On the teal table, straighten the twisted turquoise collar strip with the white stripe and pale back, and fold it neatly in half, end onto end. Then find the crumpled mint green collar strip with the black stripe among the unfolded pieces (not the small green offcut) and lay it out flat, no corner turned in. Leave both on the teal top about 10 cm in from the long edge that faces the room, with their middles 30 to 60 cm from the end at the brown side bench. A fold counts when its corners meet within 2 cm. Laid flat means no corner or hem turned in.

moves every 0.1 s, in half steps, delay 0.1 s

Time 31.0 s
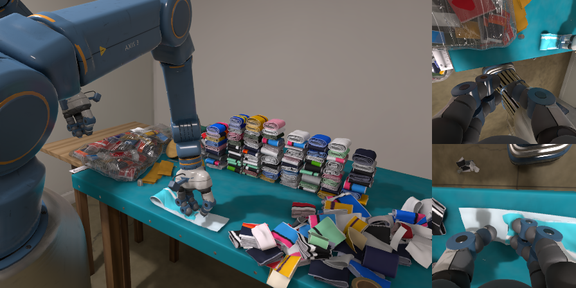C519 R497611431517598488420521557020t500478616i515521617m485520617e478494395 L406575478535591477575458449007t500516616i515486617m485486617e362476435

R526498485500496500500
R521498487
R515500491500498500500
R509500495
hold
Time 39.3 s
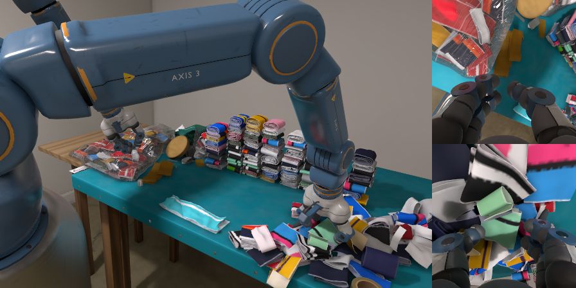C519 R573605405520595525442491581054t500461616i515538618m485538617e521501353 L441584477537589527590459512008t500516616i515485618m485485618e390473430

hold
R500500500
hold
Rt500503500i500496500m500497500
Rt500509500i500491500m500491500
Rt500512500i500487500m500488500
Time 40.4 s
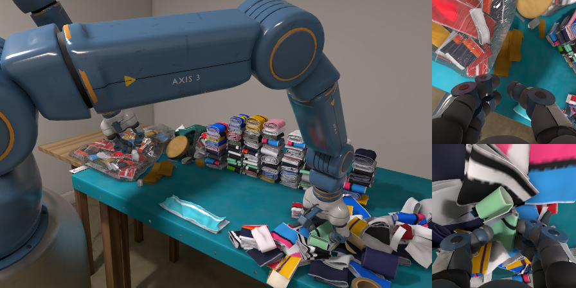C519 R573606406520595525442491581027t500475615i515525616m485525617e521502353 L441584477537589527590459512008t500516616i515485618m485485618e390473430

Rt500506498i500494498m500493498
Rt500490506i500508504m500507504
Ri500509505
hold
hold
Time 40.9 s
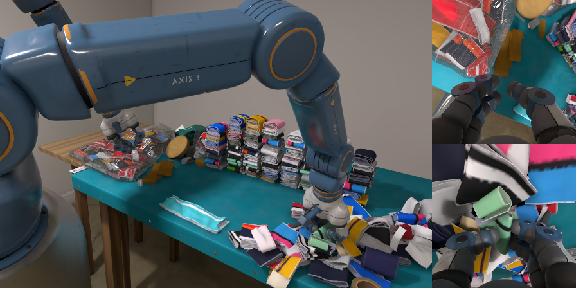C519 R573606406520595525442491581017t500480613i515519615m485519616e521502353 L441584477537589527590459512008t500516616i515485618m485485618e390473430

Rt500498501
hold
Ri500499500m500499500
Rt500504500i500496500m500495500
hold
Rt500504500i500495500m500495500
Rt500504500i500495500m500495500
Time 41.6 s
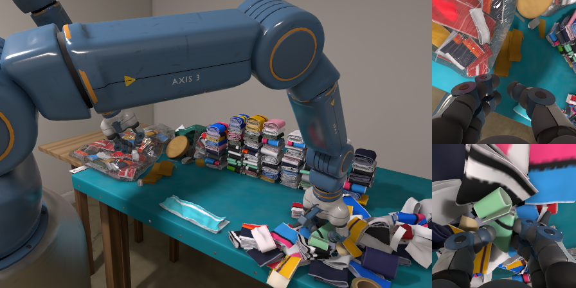C519 R573606406520595525442491581020t500478616i515521617m485520617e521502353 L441584477537589527590459512008t500516616i515485618m485485618e390473430

Rt500504500i500495500m500495500
Rt500504500i500495500m500495500
Rt500504500i500494502m500493502
Rt500504500i500493502m500493502
Rt500505500i500492500m500492500
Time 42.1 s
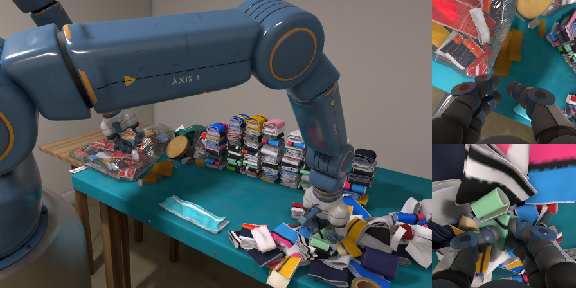C519 R573606406520595525442491581009t500483616i515515618m485514619e521502353 L441584477537589527590459512008t500516616i515485618m485485618e390473430

Rt500505500
Rt500505500i500494498
Rt500505500m500497499
Rt500505500
Rt500506499m500498499
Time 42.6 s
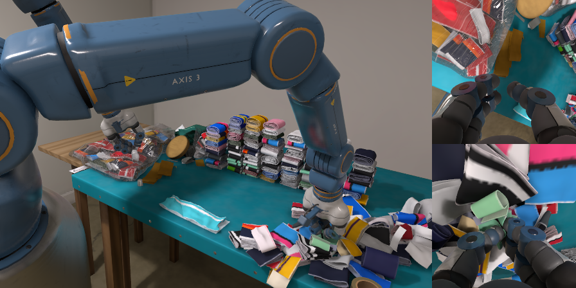C519 R573606406520595525442491581000t500489616i515508619m485508619e521502353 L441584477537589527590459512008t500516616i515485618m485485618e390473430

Rt500506499i500502501
Rt500504498i501500500m501500500
Rt500510493i500492496m500493496
Rt500516487i500485492m500485492
Rt500519484i500482489m500482489
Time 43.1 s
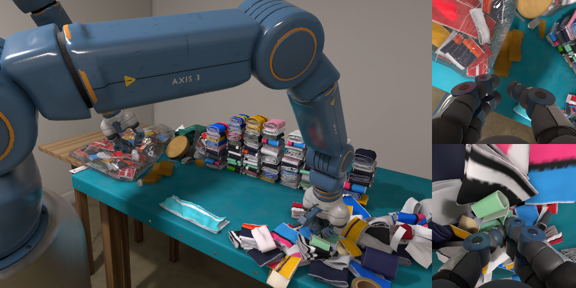C519 R573606405520595525442491581000t500492616i515510620m485509620e521502353 L441584477537589527590459512008t500516616i515485618m485485618e390473430

Rt500518485
hold
Ri499483490
hold
hold
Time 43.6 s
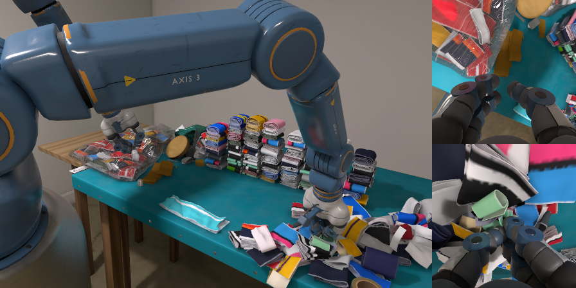C519 R573606405520595525442491581000t500493615i517507619m483505618e521502353 L441584477537589527590459512008t500516616i515485618m485485618e390473430

Rt500518486
Ri498484490
R499494497t500510492i498492495m502494496
R497488497t500492499i498510500m502511501
R496480494t500474501i498526499m502528501
R494474493t500472501i498527499m503529499
R494472493t500476500i499522499
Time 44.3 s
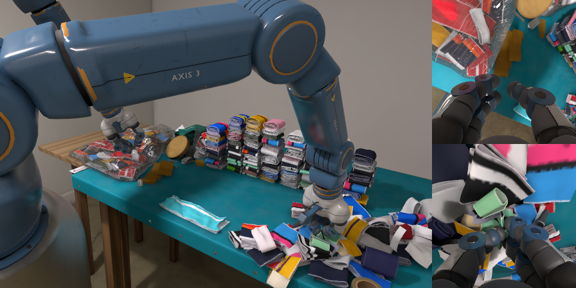C519 R573604405520595525442491581002t500487615i516512619m483511619e521499352 L441584477537589527590459512008t500516616i515485618m485485618e390473430

R494472493i500514498
R494478493i500507499m500508499
R495484496t500497500m500504499
R499492497
R500496500
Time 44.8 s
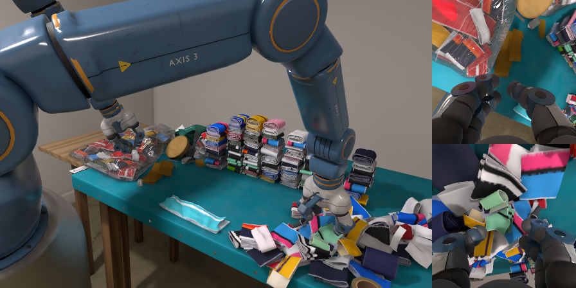C519 R571597403520595525442491581049t500463616i515534617m485535618e520493350 L441584477537589527590459512008t500516616i515485618m485485618e390473430

hold
hold
R502506501
R503514503
R506522505
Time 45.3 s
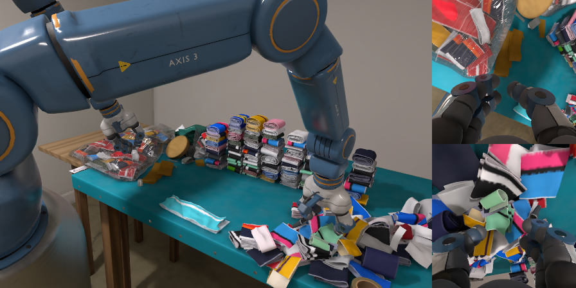C519 R572598403520595525442491581050t500463616i515535617m485536617e520493350 L441584477537589527590459512008t500516616i515485618m485485618e390473430

R508528508
R508530508
R506530507
R506524507
R505516504
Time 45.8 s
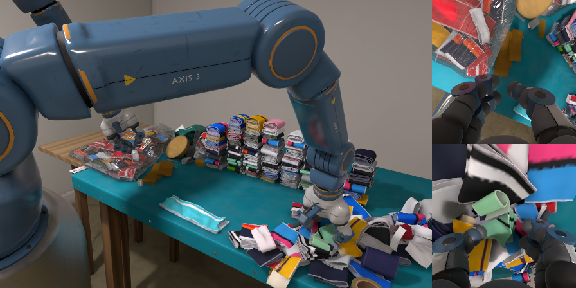C519 R574606406520595525442491581050t500463616i515535617m485536617e521501353 L441584477537589527590459512008t500516616i515485618m485485618e390473430

R502508501
hold
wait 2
Rt500505500i500494500m500495500
Rt500511500i500489500m500489500
Rt500512500i500488500m500488500
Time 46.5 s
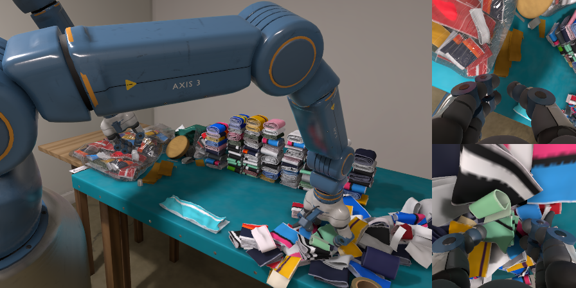C519 R574607406520595525442491581048t500464616i515534617m485535617e522504353 L441584477537589527590459512008t500516616i515485618m485485618e390473430

Rt500512500i500488500m500488500
Rt500503499i500497499m500498499
Rt500508496i500492497m500493497
Rt500504500i500496500m500495500
Rt500505498i500495498m500495498
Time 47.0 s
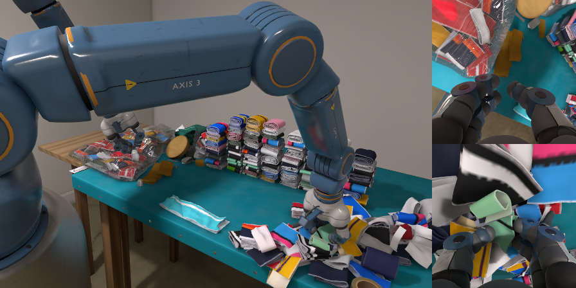C519 R574607406520595525442491581024t500476615i515522617m485523617e522504353 L441584477537589527590459512008t500516616i515485618m485485618e390473430

Rt500509495i500492496m500492496
Rt500514492i500488494m500488494
Rt500510495i500491496m500492497
Rt500504498i500495498m500496499
Rt500500501i500499500
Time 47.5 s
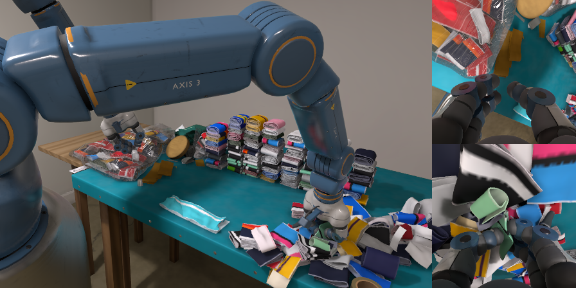C519 R574607406520595525442491581000t500489609i515511613m485512613e522504353 L441584477537589527590459512008t500516616i515485618m485485618e390473430

Rt500498502i500501501m500501501
Rt500497503i500502502m500502502
Rt500496503i500503502m500503502
Rt500496503i500503502m500503502
Rt500496503i500503502m500503502
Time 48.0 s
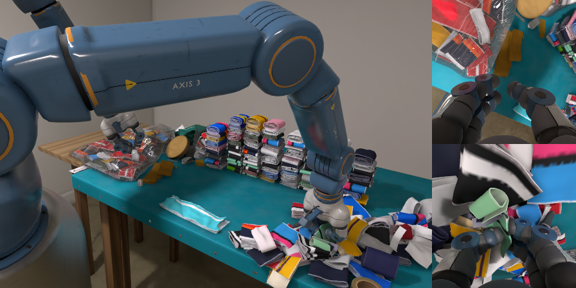C519 R574607406520595525442491581003t500487612i515512614m485513614e522504353 L441584477537589527590459512008t500516616i515485618m485485618e390473430

Ri500503502m500503502
Rt500497502
Rt500495502i500505502m500503502
Rm500503501
Rt500497501
hold
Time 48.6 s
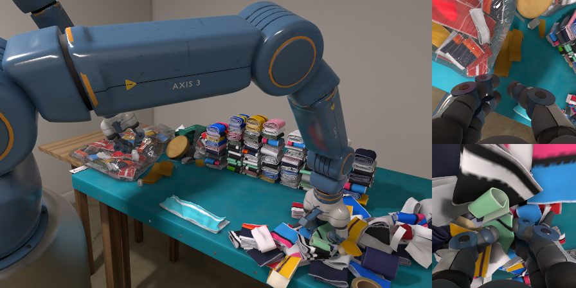C519 R574607406520595525442491581014t500481616i515517617m485518617e522504353 L441584477537589527590459512008t500516616i515485618m485485618e390473430

hold
Rt500503500i500496500m500497500
Rt500505500i500495500m500495500
Rt500505500i500494500
Rt500505500i500493502m500494501
Rt500506500i500493502m500493503
Rt500506500i500492500m500493502
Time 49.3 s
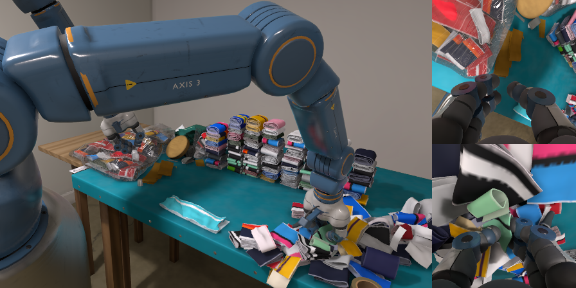C519 R574607406520595525442491581008t500484616i515514619m485515618e522504353 L441584477537589527590459512008t500516616i515485618m485485618e390473430

Rt500506500m500492499
Rt500506499i500494497
Rt500506499m500495498
Rt500505499
Rt500501499i499497499m500496498
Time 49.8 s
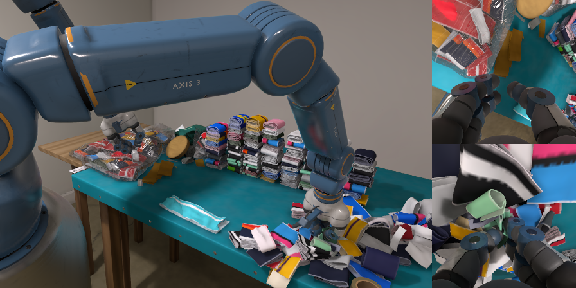C519 R574607406520595525442491581000t500490617i516509620m484510620e522504353 L441584477537589527590459512008t500516616i515485618m485485618e390473430

hold
hold
Rt500507497i499497499
Rt500514491i499491495m501491495
Rt500520485i499485491m501485491
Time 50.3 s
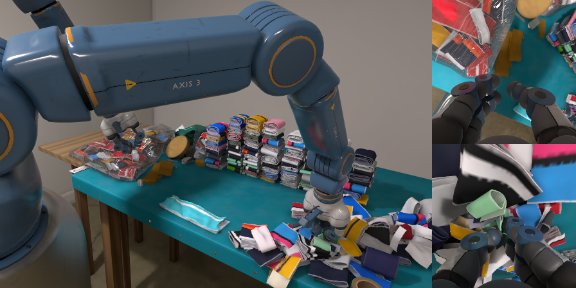C519 R574607406520595525442491581000t500490617i516508620m484509620e522504353 L441584477537589527590459512008t500516616i515485618m485485618e390473430

Rt500520484i499484490m501483490
hold
Rt500515487
Rt500514488
Rt500515488i494486491m506486491
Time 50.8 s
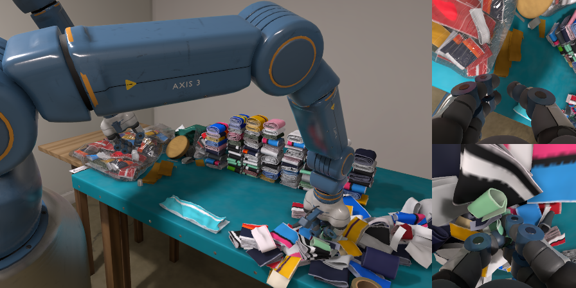C519 R574607406520595525442491581000t500497613i521504618m479504618e522504353 L441584477537589527590459512008t500516616i515485618m485485618e390473430

Rt500515489
hold
Rt500515488
R500498500
R505496504
R509490509
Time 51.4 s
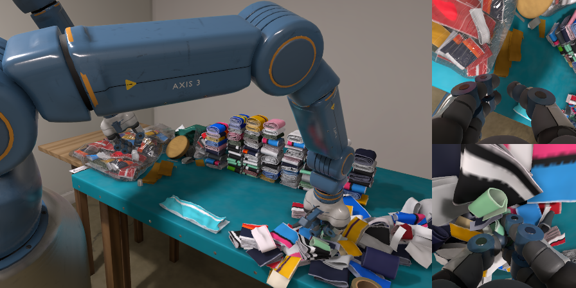C519 R574607406520595525442491581000t500499613i522505618m478504617e522504353 L441584477537589527590459512008t500516616i515485618m485485618e390473430

R514486513
R517482516
R515478515
R511468514
R512452512
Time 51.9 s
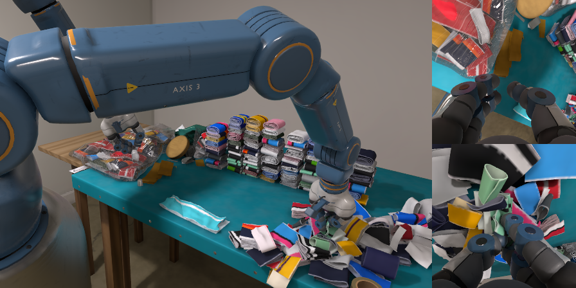C519 R578603410520595525442490581000t500500613i522505618m478503617e521505354 L441584477537589527590459512008t500516616i515485618m485485618e390473430

R514440513
R510436511
R509438510
R507450510
R504466506
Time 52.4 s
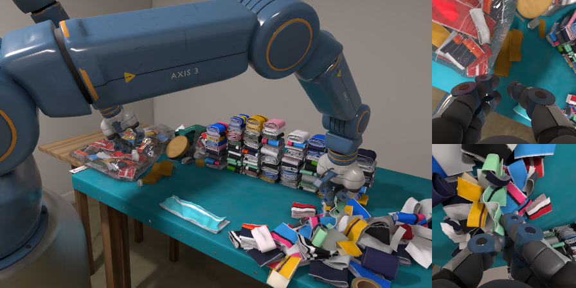C519 R581586413520595526442491581000t500500613i522505618m478503617e520499354 L441584477537589527590459512008t500516616i515485618m485485618e390473430

R502484501
hold
hold
R500500500
hold
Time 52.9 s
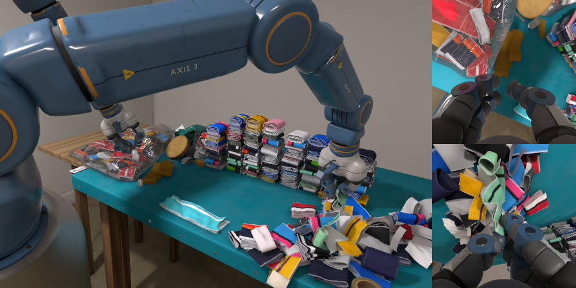C519 R582584414520595525442491581000t500500613i522505618m478503617e519497354 L441584477537589527590459512008t500516616i515485618m485485618e390473430

hold
hold
R498482499498496499500
R498460499497494497500
R496438500497490497500
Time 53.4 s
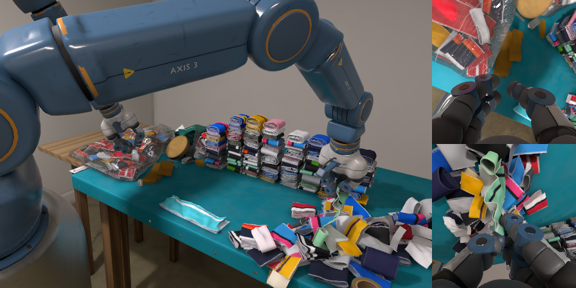C519 R582581414520595525440492580000t500500613i522505618m478503617e519496354 L441584477537589527590459512008t500516616i515485618m485485618e390473430

R492424499495488496500
R492418499494486495500
R495416498495486498500
R492416499495486498500
R487414499495486496500
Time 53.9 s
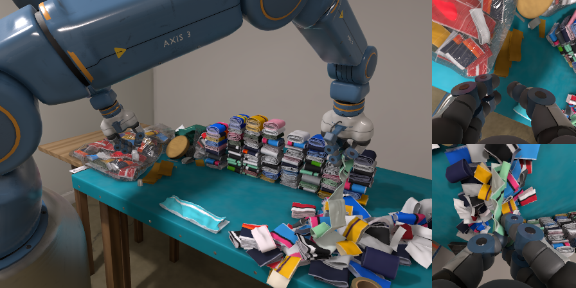C519 R580559414521595523431497572000t500500613i522505618m478503617e515484352 L441584477537589527590459512008t500516616i515485618m485485618e390473430

R480408495497486497500
R475402493498486499500
R472400494500488500500
R469400495500488500500
R466402493499486502500
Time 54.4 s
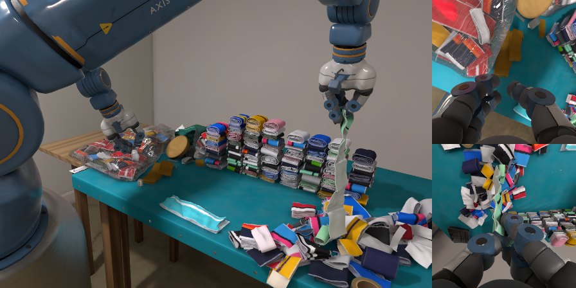C519 R574533413520595524422500563000t500500613i522505618m478503617e509470347 L441584477537589527590459512008t500516616i515485618m485485618e390473430

R459408499499486502500
R440430512500492500500
R419458525500496500500
R408480535
R405496541
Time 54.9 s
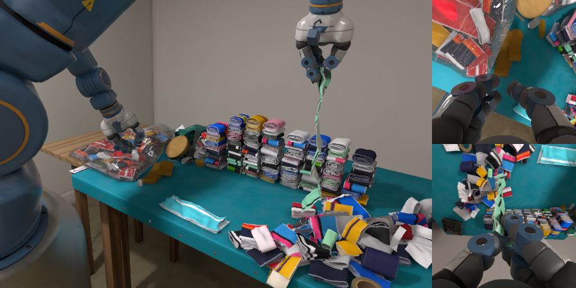C519 R557514416518595526417500556000t500500613i522505618m478503617e500459342 L441584477537589527590459512008t500516616i515485618m485485618e390473431

R406504544
R406504544
R407506546503496503500
R409510547504494506500
R412512550503492508500
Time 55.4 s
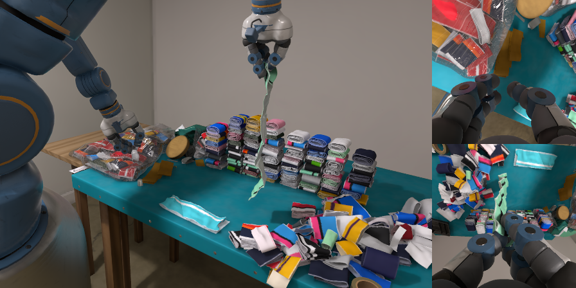C519 R531516429516595527416499554000t500500613i522505618m478503617e492453344 L441584477537589527590459512008t500516616i515485618m485485618e390473430

R412512555505490509500
R414512556507490510500
R414514556506492511500
R412514555504492511500
R415514554505490509500
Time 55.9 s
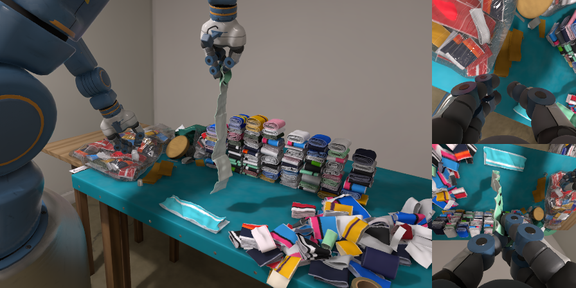C519 R506519444505595532412489547000t500500613i522505618m478503617e489453351 L441584477537589527590459512008t500516616i515485618m485485618e390473430

R415514554507490510500
R412512555507490510500
R412512555505490509500
R417514553505492509500
R433510542506494507500
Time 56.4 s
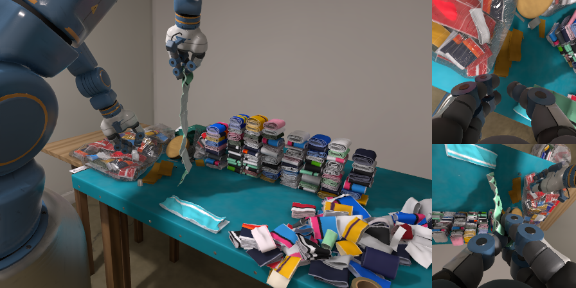C519 R482524460494593536410479538000t500500613i522505618m478503617e485457363 L441584477537589527590459512008t500516616i515485618m485485618e390473430

R452506529505494504500
R475502513
hold
hold
hold
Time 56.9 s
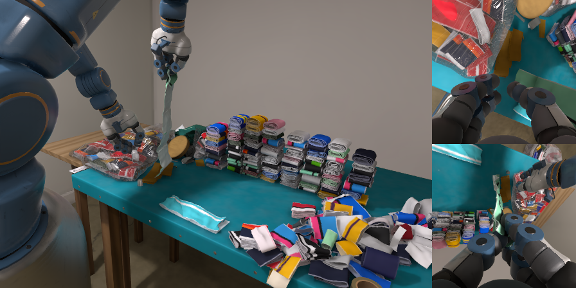C519 R473525465490592538409476534000t500500613i522505618m478503617e482460369 L441584477537589527590459512008t500516616i515485618m485485618e390473430

hold
hold
hold
hold
hold
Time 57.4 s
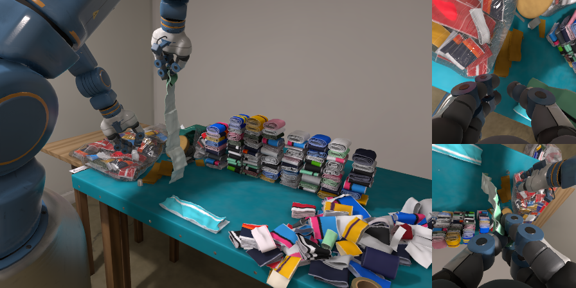C519 R473525465490592538409476534000t500500613i522505618m478503617e482460368 L441584477537589527590459512008t500516616i515485618m485485618e390473430

hold
hold
hold
hold
hold
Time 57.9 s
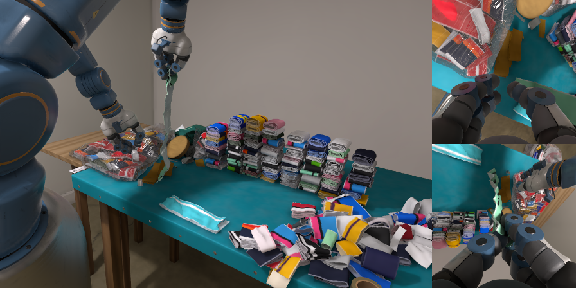C519 R473525465490592538409476534000t500500613i522505618m478503617e482460368 L441584477537589527590459512008t500516616i515485618m485485618e390473430

hold
hold
hold
hold
hold
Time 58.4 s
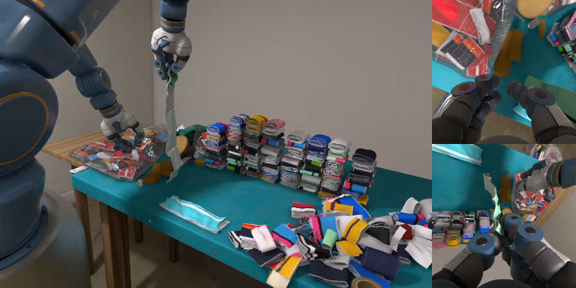C519 R473525465490592538409476534000t500500613i522505618m478503617e482460368 L441584477537589527590459512008t500516616i515485618m485485618e390473430

hold
hold
hold
hold
hold
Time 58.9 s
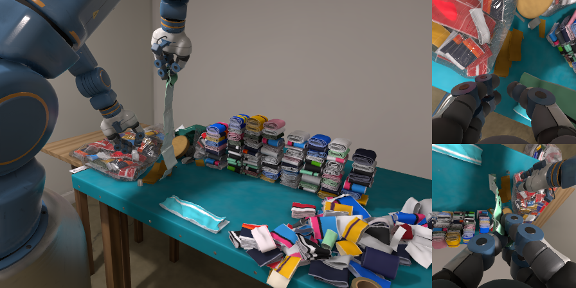C519 R473525465490592538409476534000t500500613i522505618m478503617e482460368 L441584477537589527590459512008t500516616i515485618m485485618e390473430

hold
hold
hold
hold
hold
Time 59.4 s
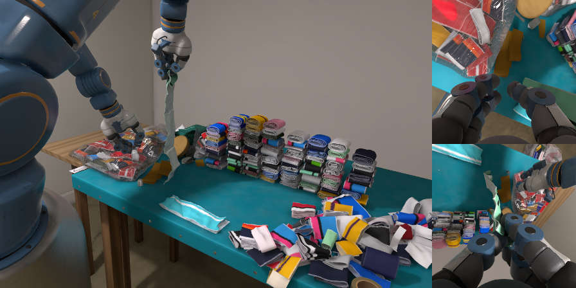C519 R473525465490592538409476534000t500500613i522505618m478503617e482460368 L441584477537589527590459512008t500516616i515485618m485485618e390473430

hold
hold
hold
hold
hold
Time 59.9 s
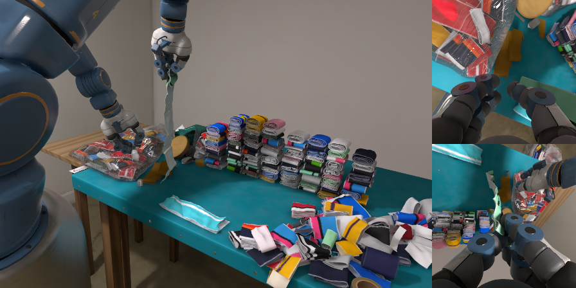C519 R473525465490592538409476534000t500500613i522505618m478503617e482460368 L441584477537589527590459512008t500516616i515485618m485485618e390473430

hold
hold
hold
hold
hold
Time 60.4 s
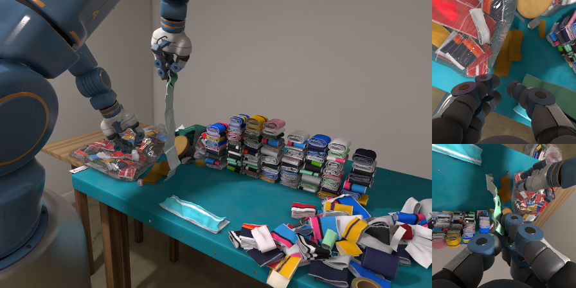C519 R473525465490592538409476534000t500500613i522505618m478503617e482460368 L441584477537589527590459512008t500516616i515485618m485485618e390473430

hold
hold
hold
hold
hold
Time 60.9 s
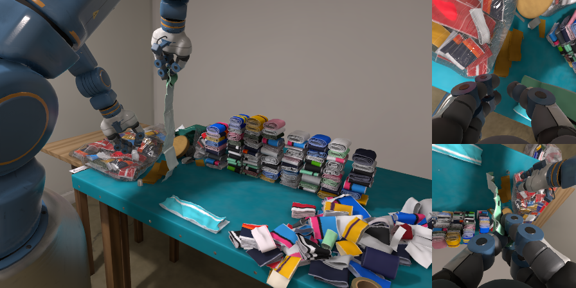C519 R473525465490592538409476534000t500500613i522505618m478503617e482460368 L441584477537589527590459512008t500516616i515485618m485485618e390473430

hold
hold
hold
hold
hold
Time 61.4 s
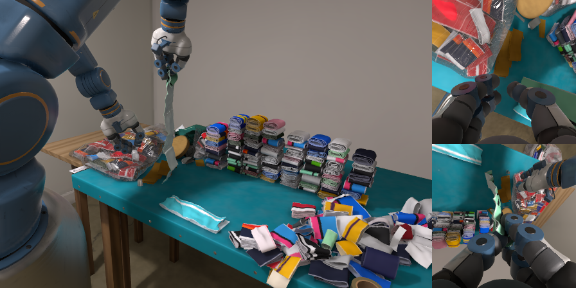C519 R473525465490592538409476534000t500500613i522505618m478503617e482460368 L441584477537589527590459512008t500516616i515485618m485485618e390473430

hold
hold
hold
hold
hold
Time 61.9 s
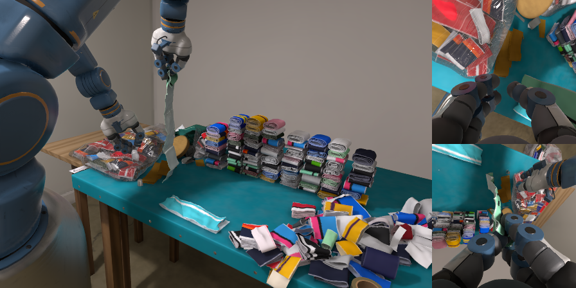C519 R473525465490592538409476534000t500500613i522505618m478503617e482460368 L441584477537589527590459512008t500516616i515485618m485485618e390473430

hold
hold
hold
hold
hold
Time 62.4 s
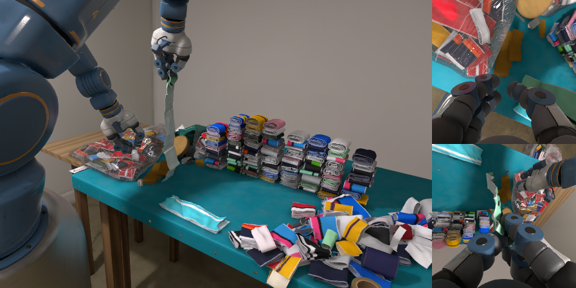C519 R473525465490592538409476534000t500500613i522505618m478503617e482460368 L441584477537589527590459512008t500516616i515485618m485485618e390473430

hold
hold
hold
hold
hold
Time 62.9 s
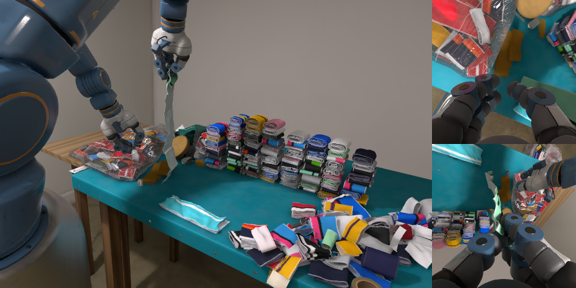C519 R473525465490592538409476534000t500500613i522505618m478503617e482460368 L441584477537589527590459512008t500516616i515485618m485485618e390473430

hold
hold
hold
hold
hold
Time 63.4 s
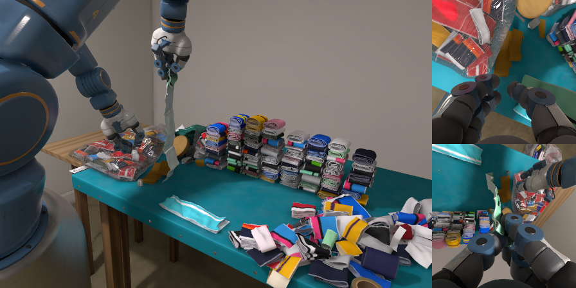C519 R473525465490592538409476534000t500500613i522505618m478503617e482460368 L441584477537589527590459512008t500516616i515485618m485485618e390473430

hold
hold
hold
hold
hold
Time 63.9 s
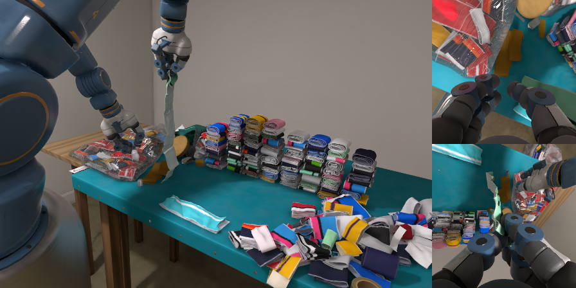C519 R473525465490592538409476534000t500500613i522505618m478503617e482460368 L441584477537589527590459512008t500516616i515485618m485485618e390473430

hold
hold
hold
hold
hold
